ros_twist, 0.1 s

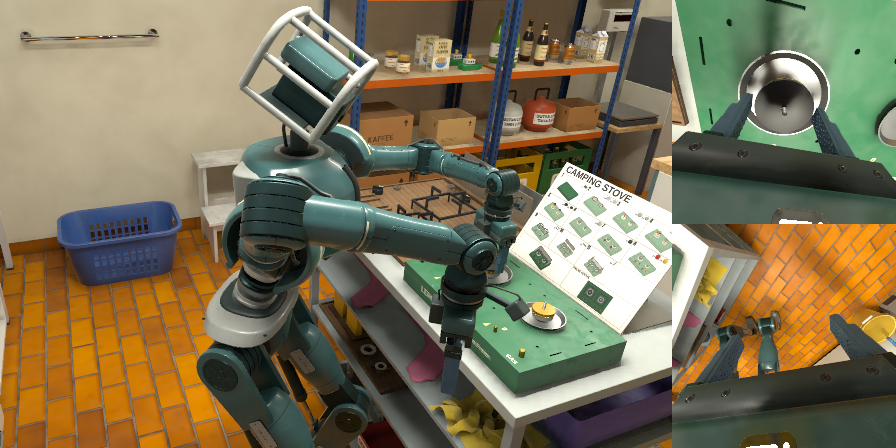R 389 -304 1036, 0 0 -100, 0 -100 0, 110. L 448 260 924, 0 0 -100, 59 -81 0, 77. Base. Camera 375 -1093 1662, -21 87 -45, 97 25 4

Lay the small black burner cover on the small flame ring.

right_twist: {linear: {x: 0.000, y: 0.000, z: 0.000}, angular: {x: 0.00, y: 0.00, z: 0.00}}
right_gripper: {position: 0.110}
left_twist: {linear: {x: -0.013, y: 0.029, z: 0.121}, angular: {x: 0.01, y: -0.01, z: 0.08}}
left_gripper: {position: 0.077}
cmd_vel: {linear: {x: 0.000, y: 0.000}, angular: {z: 0.00}}
